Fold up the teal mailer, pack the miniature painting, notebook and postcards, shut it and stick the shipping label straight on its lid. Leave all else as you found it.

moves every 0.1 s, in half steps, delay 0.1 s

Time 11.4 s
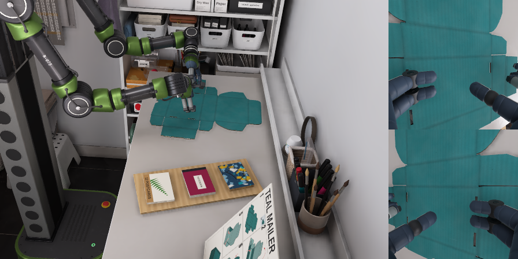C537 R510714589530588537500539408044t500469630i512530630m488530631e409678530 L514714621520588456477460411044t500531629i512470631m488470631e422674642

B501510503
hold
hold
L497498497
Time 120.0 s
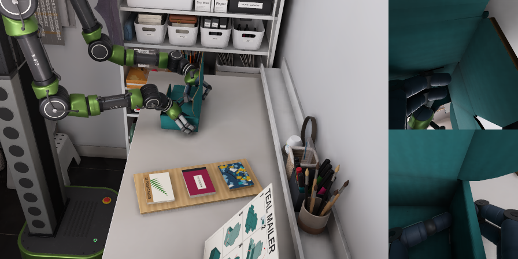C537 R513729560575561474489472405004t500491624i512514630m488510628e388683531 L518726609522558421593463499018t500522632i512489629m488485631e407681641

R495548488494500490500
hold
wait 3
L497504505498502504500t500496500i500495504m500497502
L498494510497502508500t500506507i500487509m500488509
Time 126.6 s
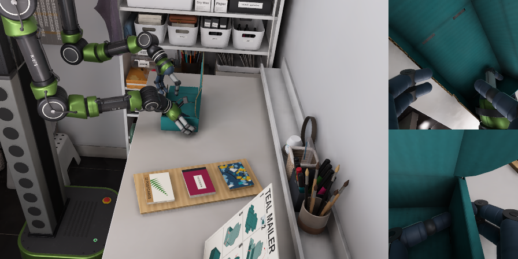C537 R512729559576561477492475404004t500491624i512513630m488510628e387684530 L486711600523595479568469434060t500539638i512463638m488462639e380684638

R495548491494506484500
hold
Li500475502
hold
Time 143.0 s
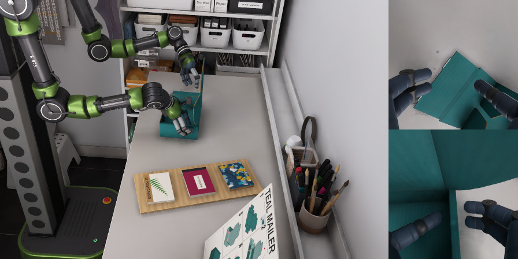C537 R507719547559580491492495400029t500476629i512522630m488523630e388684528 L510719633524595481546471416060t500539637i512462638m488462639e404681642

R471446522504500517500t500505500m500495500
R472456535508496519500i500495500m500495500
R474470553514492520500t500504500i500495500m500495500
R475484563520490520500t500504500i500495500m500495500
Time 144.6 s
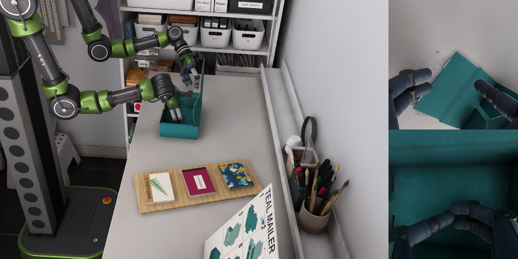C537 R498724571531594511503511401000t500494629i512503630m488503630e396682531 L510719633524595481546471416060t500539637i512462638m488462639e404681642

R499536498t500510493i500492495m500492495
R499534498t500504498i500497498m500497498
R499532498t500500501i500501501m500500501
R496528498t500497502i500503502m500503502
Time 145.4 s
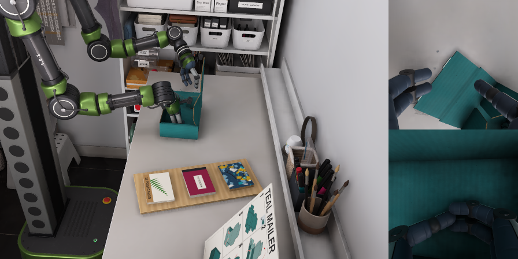C537 R498730571532594511503511401000t500494627i512503630m488500627e397682531 L510719633524595481546471416060t500539637i512462638m488462639e405681642

Rt500498501m500504504
hold
Rt500498501i500499500
Rm500505504 L498498501
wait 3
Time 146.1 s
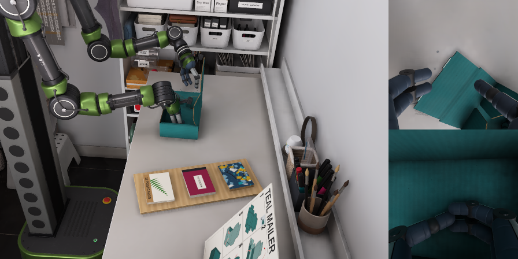C537 R498731571531594511502510401000t500494627i512503630m488501626e397682531 L510719634524595481546471416060t500539637i512462638m488462639e405681642

Rt500498501 L501518502500502500500
L504536502500504500500
L504544502
L502538499
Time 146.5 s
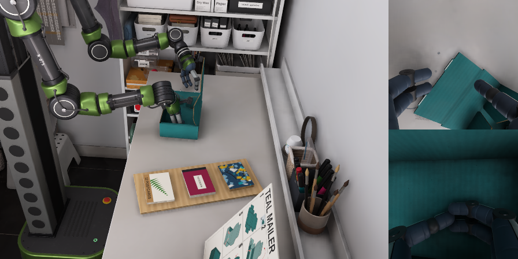C537 R498731571532594510502510401000t500493627i512502630m488501626e397682531 L511723634524595481545471415060t500539637i512462638m488462639e405681643

Rm500505505 L499522493
L498510488
L499504483
L497504481
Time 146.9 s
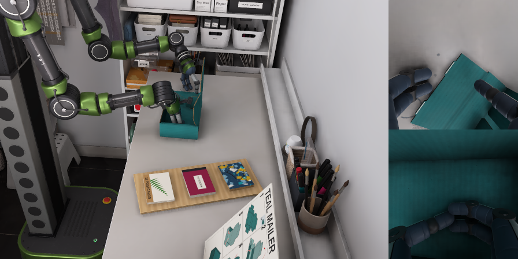C537 R498731571532594510502510401000t500493627i512502630m488501626e397682531 L511726633524595481545472415060t500539637i512462638m488463638e405681643

L497504481
L497504481
R494520500 L496504480m500499501
L496504480
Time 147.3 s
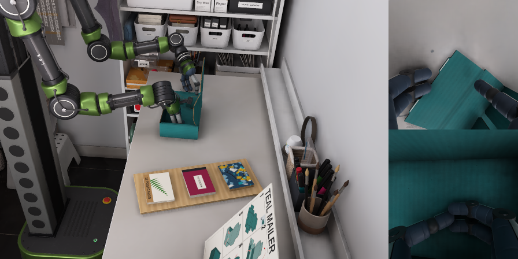C537 R498731571532594510502510401000t500493627i512502630m488501626e397682531 L511726631524595481545472415061t500539637i512462638m488461638e405681642

L494504481
L493502485m500504502
L492496488m500506502
L492488488m500508501
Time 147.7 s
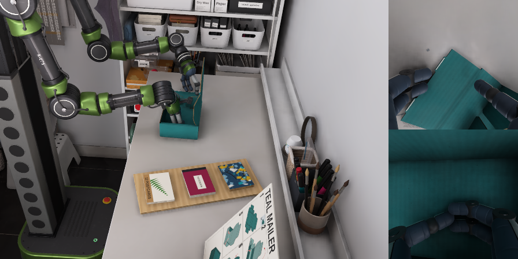C537 R498731571531594510502510401000t500492627i512502630m488501626e397682531 L511726629524595481544472415063t500539637i512462638m488456639e405681641

L492482488m500510500
L495476488497500500500m500512499
Rt500500501 L493472485494502500500m500514499
L494470481492506497500m500516498
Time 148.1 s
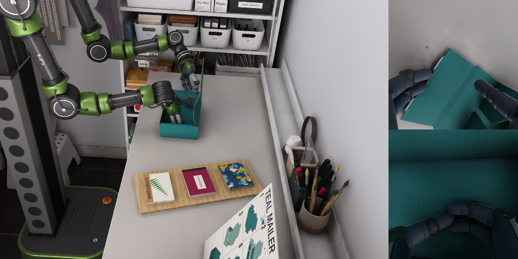C537 R498731571531594510503510401000t500492627i512502630m488502626e397682531 L510723629524595481543472414064t500539637i512462638m488454640e404681641

Rt500503499i500498499m500501504 L492470478488512495500m500517498
Rt500509495i500494496m500497501 L491474474486516493500t500496494i500505494m500512500
Rt500513490i500490493m500492498 L489478472485518495500t500488492i500513492m500508500
Rt500513491i500490493 L489486472484520493500t500488493m500507500
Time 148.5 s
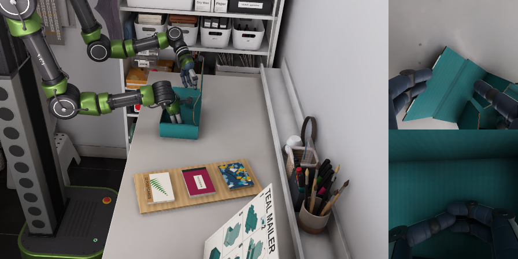C537 R498731571531594510503510401000t500495626i512501629m488502626e397682531 L510717626526593474535466413060t500536634i512465635m488453640e405681642

Ri500491494m500492498 L485502479485524495500t500490497i500510497m500509500
Rt500510494 L480516486488528495500t500494499
L478528490490530495500t500498500i500502500m500513501
L477530491490530495500t500497498i500502499m500519501
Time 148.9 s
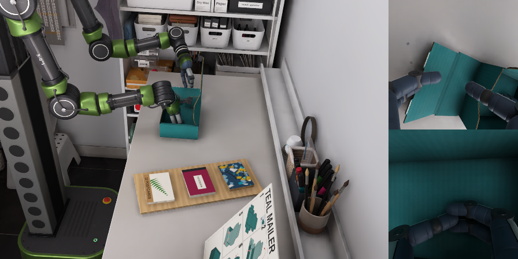C537 R498731570531594510502509400000t500498625i512500628m488501625e397682531 L508717624525590465519460411046t500524630i512477631m488446640e406681643

Rt500508494i500493495m500494499 L477532491490530495500t500491495i500505497m500527499
Rt500504497i500496498m500497501 L478532493490530495500t500490494i500507497m500530498
Rt500500499i500499500m500500503 L479528491492528494500t500489494i500508497m500534497
Rt500496502i500502501m500503504 L481522487495526491500t500495497i500505498m500532497
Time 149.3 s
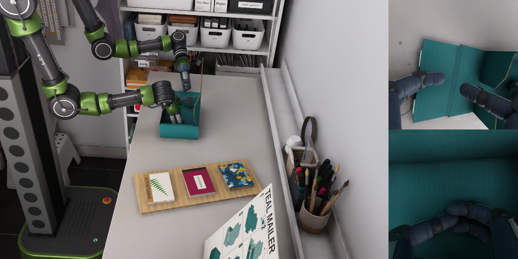C537 R498731571531594510503509400000t500497626i512501629m488501625e397682531 L505722625521588458501457410035t500516625i512482628m488446640e409680644

Rt500496502i500503501m500503505 L485510479506514479500t500497499m500531497
L486504468515502469500t500500501m500529498
L489496457524490464500t500503502i500498501m500524499
L493494451528486468500t500506503i500496502m500522499
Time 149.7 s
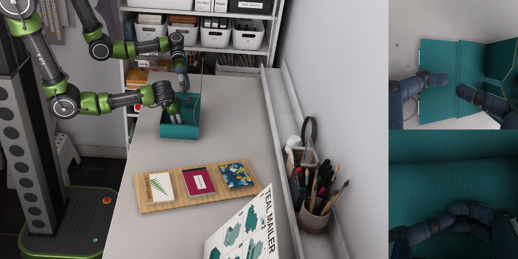C537 R498731571531594510503510400000t500494627i512503630m488503626e397682531 L503723624530588463488465407028t500512623i512485626m488448640e406681643

L495494451526486478500
L495496454522486489500t500503501
Rt500505497i500495497m500497502 L496498464512490495500t500500499m500530498
Rt500511492i500491494m500494499 L500498484506494498500t500495499i500504499m500515493
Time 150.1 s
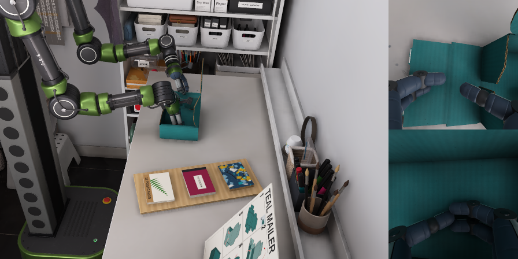C537 R498731570531594510503510401000t500493627i512504630m488502626e397682531 L502722617543588480492482402027t500517625i512482628m488465639e395683639

Rt500514490i500489493m500492498 Lt500502504i500501502m500497496
Lt500500505i500502503m500496494
Rt500511493 Lt500499504i500502502m500497496
L500500500i500504501
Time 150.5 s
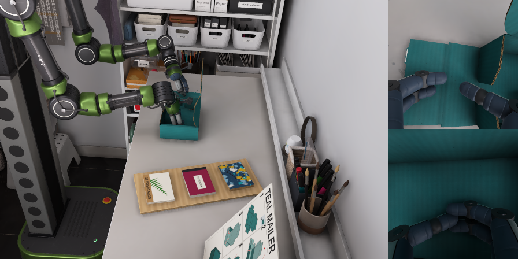C537 R498731570531594510502510401000t500497625i512500628m488501625e397682531 L502722616544588482494483402024t500517629i512483630m488469633e393683638

Rm500492499 Lt500495500i500505500m500503498
Lt500495500i500505500m500506499
Rm500492498 Lt500495500i500505500
Rt500506496i500494497m500495500 Lt500495500i500505500m500505500
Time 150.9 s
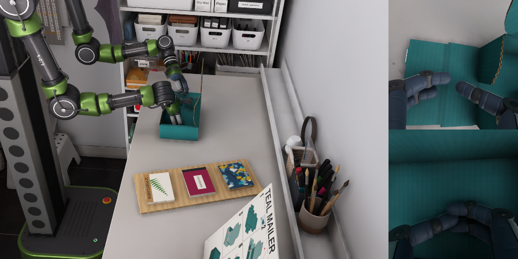C537 R498731570531594510503510400000t500498625i512501628m488501625e397682531 L502722616544588482494483402013t500511630i512489631m488473630e393683638

Rt500503499i500498499m500498502 Lt500495500i500505500m500505500
Rt500499500i500501500m500501503 Lt500496500i500505500m500505500
Rt500496502i500503501m500503505 Lm500505500
Lm500505500
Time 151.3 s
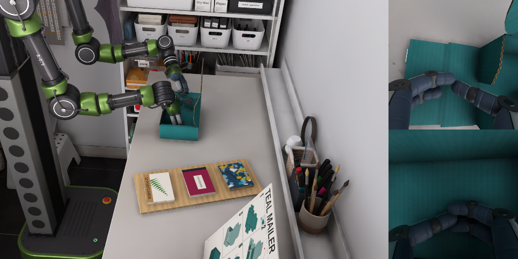C537 R498731570531594510503510401000t500496626i512502629m488501626e397682531 L502722616544588482494483402002t500506630i512494631m488479630e393683639

Rm500503504 Lm500505500
Rt500498501 Lm500505500
Lm500505500
Lm500505500
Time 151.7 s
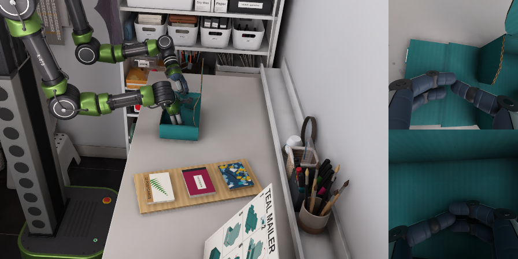C537 R498731570531594510503510401000t500494627i512504630m488502626e397682531 L502722616544588482494483402000t500506630i512495631m488485630e393683639

L500502506503500500500m500505500
Ri500499500m500503505 L501502510504498499500m500505500
L500504513507498499500m500505500
Rt500505497i500495497m500499502 L502504514507498499500m500505500
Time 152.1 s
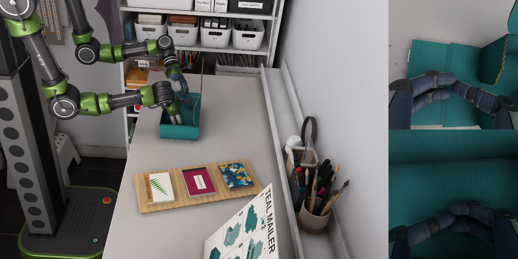C537 R498731570531594510503510401000t500494627i512504630m488502626e397682531 L502722617544588484494484401000t500506630i512495631m488490631e393683639

Rt500510493i500491495m500494500 L500506516507498499500m500505500
Rt500513491i500489493m500492498 L500502513507498499500t500494496i500505497m500503498
Rm500492498 L498484501510496499500t500490493i500508495m500505496
Rt500510493 L498462488512496498500
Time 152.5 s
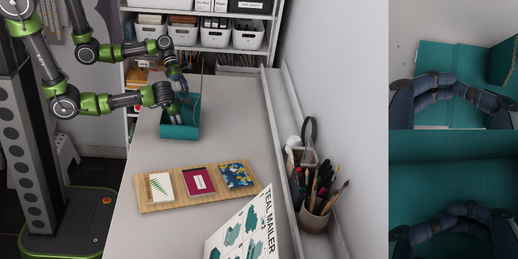C537 R498731570531594510503510401000t500497625i512500629m488501625e397682531 L502723619545589488496489401000t500504629i512496630m488495630e393683639

L498450476513494500500t500496497i500504498m500502499
Rm500492498 L497450466513494500500t500499499i500502499m500499500
Rt500506496i500495496m500495500 L496454459513494500500t500502501i500500501m500498501
Rt500502499i500498498m500498502 L497460453514494498500
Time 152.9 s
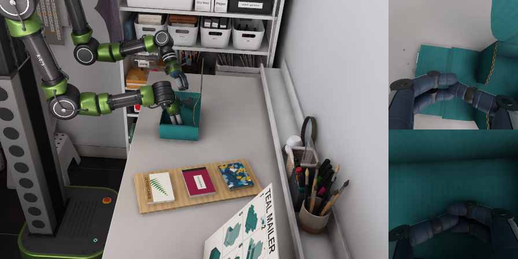C537 R498731570531594510503510400000t500498625i512500629m488501625e397682531 L502715615545589496499497400000t500503628i512497630m488494629e393683638

Rt500498501i500501500m500501504 L496464449513492497500i500500499
Rt500496502i500503501m500504505 L496470449512494498500i500501499
Rt500496502i500502501 L496480464507496499500
L498490486
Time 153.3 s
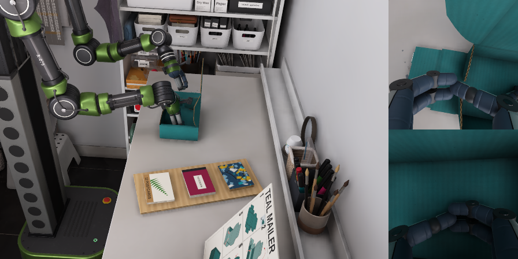C537 R498731570531594510503510401000t500495626i512503630m488502626e397682531 L501709606546588505503504400000t500504629i512496630m488493630e394683636

L501504520491504502500t500503500i500497500m500497500
L505512546481510503500t500504500i500496500m500498500
L504518554477512501500t500513501i500488500m500490501
L505520549480510501500t500521501i500481500m500483501
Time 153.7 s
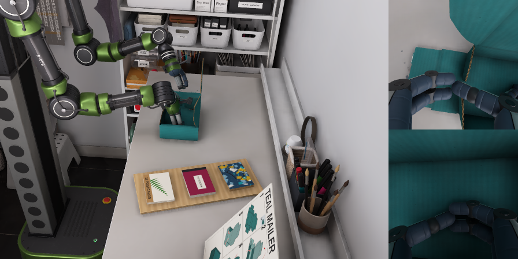C537 R498731570531594510503510401000t500494627i512504630m488502626e397682531 L501709609545589499500499400000t500508629i512493630m488491630e394683636

Ri500499500 L502518540483508501500t500519501i500481501m500483501
L502516533484508503500t500501500i500498500m500499500
L502510524483508504500t500503500i500496500m500496500
L501504517478506508500t500510502i500489502m500489502
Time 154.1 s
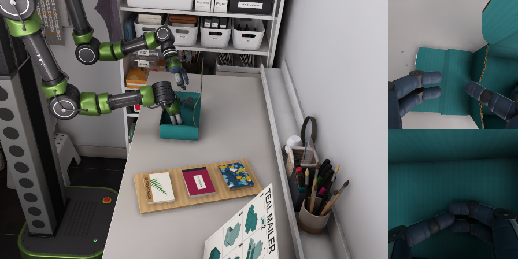C537 R498731570531594510503510401000t500493627i512503630m488502626e397682531 L502712616544589487495488401028t500523630i512478631m488478631e394683638

L502498512476506512500t500517508i500485507m500485507
L501496507475506514500i500488507m500488507
L501494507475508514500i500493505m500493505
L500494506473508515500t500504504i500495505m500495505
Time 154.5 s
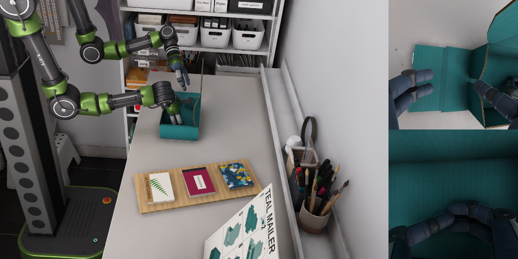C537 R498731570531594510503510401000t500493627i512503630m488502626e397682531 L502712617538589473492474404058t500539637i512464637m488464638e398683640

L501494507473508515500t500504507i500494508m500494508
Rt500505497i500495497m500499502 L501496507472508516500t500504507i500495507m500494507
Rt500511493i500491494m500494500 L501496510472508516500t500503505i500497505
Rt500513491i500489493m500492498 L502496512472508519500t500502502i500499502
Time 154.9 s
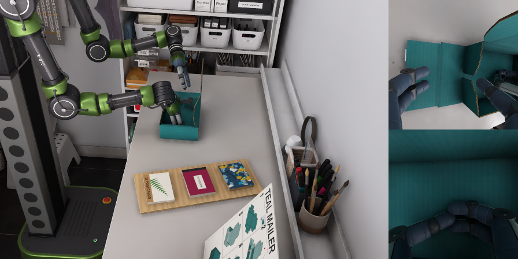C537 R498731570531594510503510401000t500494626i512502630m488502626e397682531 L502711618528586457491458410071t500544644i512457645m488456646e403681642

Rm500492498 L502494514470508520500
L503494516471508522500
Ri500492494 L503496516471508522500
Rt500510493m500492498 L503496516473508521500
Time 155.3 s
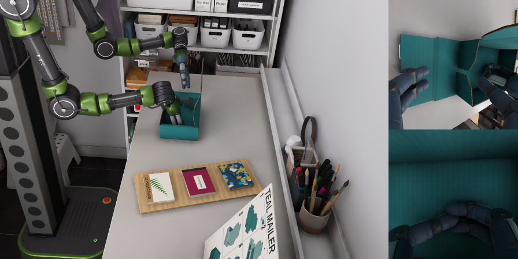C537 R498731570531594510503510400000t500497625i512500629m488501625e397682531 L502710620515579441493441419072t500545645i512456647m488455646e410679645

Rt500508494i500493495m500494499 L502498512480506514500
Rt500504497i500496497m500497501
Rt500501500i500499499m500500503
Rt500496502i500502501m500503504
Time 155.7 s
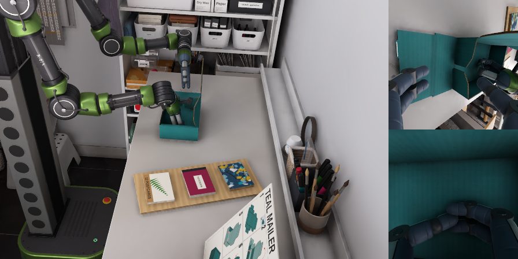C537 R498731570531594510503510400000t500497625i512501629m488501625e397682531 L502710622507573432495433426072t500545645i512456647m488455646e416677648

Rt500496502i500503501m500503505
Rm500503505 L501502502503496500500t500496495i500504494m500505494
Rm500503505 L509514513520476504500t500495493i500505493m500506493
Rt500498501 L516528528538452510500t500495493i500504493
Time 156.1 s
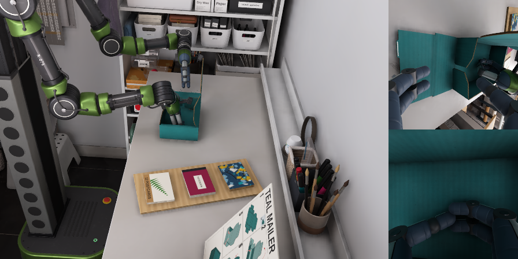C537 R498731570531594510503510401000t500494627i512503630m488502626e397682531 L502710622508574433496433425067t500543643i512459644m488459643e416677648

R495522504 L522538539552434511500t500495499i500503500m500503500
R494524502 L525540542554428511500t500499500i500499500m500499500
Ri500499500 L524546537550434510500t500500499i500500499m500500499
L520552530541446507500t500501498m500500498
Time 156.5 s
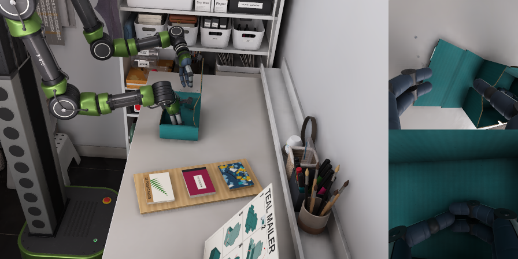C537 R498731570532594510503510401000t500493627i512504630m488502626e397682531 L506717629521590463530458415060t500538639i512462641m488462640e407680644

L513554518527466504500
R495526504 L506548508
L502532496
Ri500499500 L499516490
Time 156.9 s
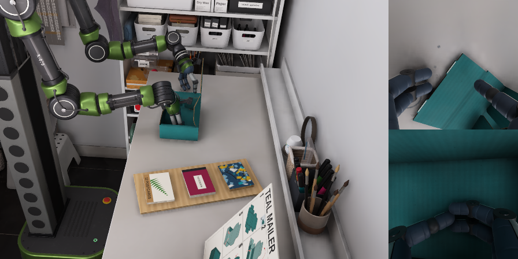C537 R498731570531594510503510401000t500493627i512503630m488502625e397682531 L509726632524595481548471417060t500539638i512462639m488462639e402682642

Rt500502500i500497499m500501504 L500504487
Rt500508495i500493495m500496501 L500504484
Rt500513491i500489493m500492499 L500504484
Rt500513491i500490493m500492498 L500504484m500499501
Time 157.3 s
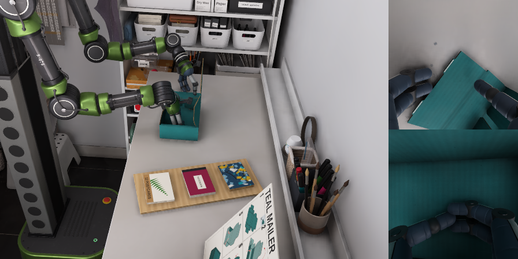C537 R498731570532594510503510400000t500495626i512501629m488501625e397682531 L508726630525595482548472417060t500539637i512462639m488463638e402682641

R495524504t500511493 L500504484m500499501
L499504483
Rm500492499 L498502486
L497500490m500503501
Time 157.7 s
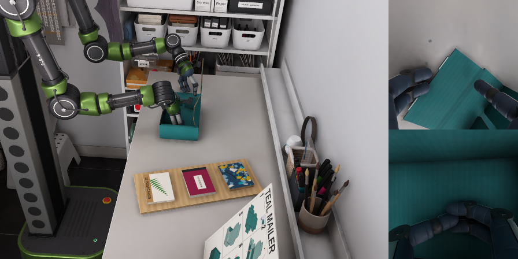C537 R498731570531594510503509400000t500498625i512500629m488501625e397682531 L509726628525595482547472416062t500539637i512462639m488458638e402682641

L497494490m500505501
Rt500506496i500494496m500495500 L495486491m500506501
Rt500502499i500498498m500498502 L497480490497500500500m500508500
Rt500498501i500501500m500501504 L497476490m500510499
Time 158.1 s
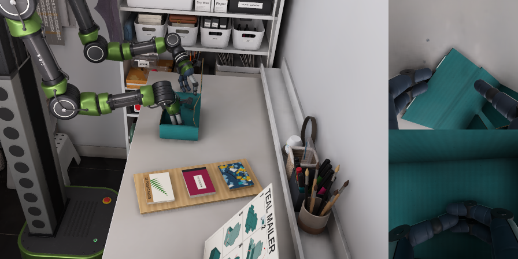C537 R498731570531594510503509400000t500498625i512501629m488501625e397682531 L509724627525595482547472416063t500539637i512462639m488456640e402682641

Rt500496502i500503501m500503505 L495472485494504500500m500511499
Rt500496502 L493470482492508497500m500512498
Rm500503505 L492470478488512495500m500514498
L491474474485516495500t500496494i500504494m500509500
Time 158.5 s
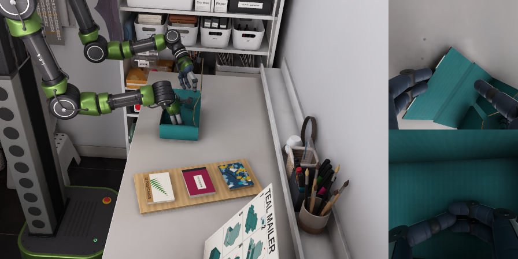C537 R498731570531594510503509400000t500495626i512503630m488502625e397682531 L508720626526594479543469415063t500539637i512462639m488456640e402682641

L491478471485520495500t500495493i500505493m500506500
L490484469482522494500t500499501i500501501m500508500
Ri500499500 L487496472485524497500t500495503i500503504m500515499
Rt500502500i500497499m500500504 L485504473486526499500t500490501i500506503m500521498
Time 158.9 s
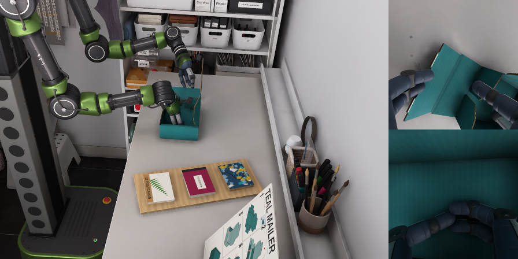C537 R498731571531594510503510400000t500494627i512504630m488503625e397682531 L507715623527591469531462413061t500536634i512465636m488451639e403682641

Rt500508495i500493496m500496501 L484512475487528500500t500483495i500512498m500526496
Rt500513491i500489493m500491499 L484518472489526499500t500484494i500512497m500528496
Ri500490493m500491498 L483522470495522494500t500488493i500512493m500529493
L483526467501516486500t500503498i500492495m500506501
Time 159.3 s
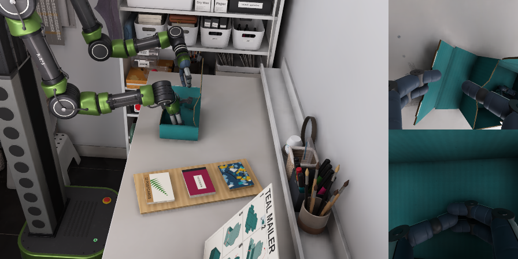C537 R498731571532594510503509400000t500498625i512501629m488503625e397682531 L505715621522590462516459410033t500518631i512477635m488460635e406681642

Rm500491498 L484530469504512480500i500497497m500498504
Rt500509494m500491499 L485524479507510478500i500495503m500507497
L484526485512510480500i500497505m500511494
R495524504m500492499 L484528487516508481500t500496500i500498506m500500495
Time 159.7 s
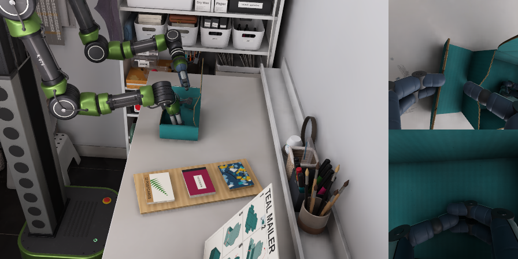C537 R498731570532594510503509400000t500498625i512501629m488501625e397682531 L504717617530589465503462408028t500523629i512483625m488472634e402682641

Rt500506496i500494496m500495500 L485528489517508483500t500495500i500499506m500502498
Rt500502498i500497498m500498502 L487528488518506484500t500495500i500498507m500505500
Rt500498501i500501500m500501504 L495520488517502486500i500495505m500511500
Rt500496502i500503501m500504505 L497510490517498489500t500497498i500501500m500501499
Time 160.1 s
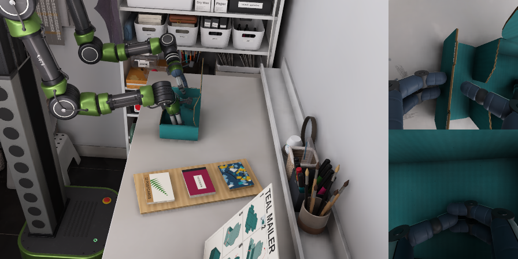C537 R498731570531594510503509400000t500497626i512501629m488501625e397682531 L502721616538588473496472404021t500518629i512482630m488477631e396683639

Rt500496502 L498508488516496491500t500494496i500505498m500501498
L497506487515496493500t500492495i500507497m500503497
L499504490t500490493i500510495m500506496
Lt500491494i500510495m500507496
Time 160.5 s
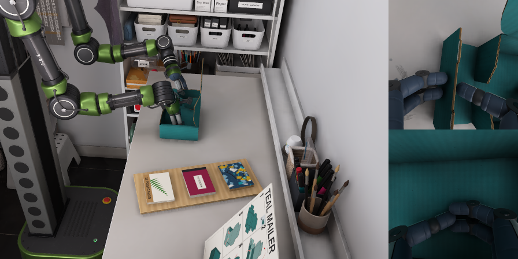C537 R498731570531594510503510401000t500494627i512504630m488502625e397682531 L501722614544588482497482402012t500511625i512485629m488480629e392684638

Lt500491496i500511495m500510497
Ri500499500
Li500511496
Rm500503505 L499502496500500500500t500493496i500513494m500511496
